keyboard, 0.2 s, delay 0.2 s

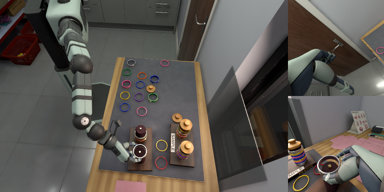R -23 742 207, 73 65 22, 30 -1 -95, 35, tips 12 7 105, 12 71 105, 5 38 53, -8 36 47. L -2 461 1049, 0 100 0, -98 0 -18, 81, tips 13 10 103, 18 -89 104, 3 -89 105, -11 -90 102. Base. Camera 893, 1 83 56, 100 -1 0

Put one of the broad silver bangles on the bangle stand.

R> d1 f25 x15
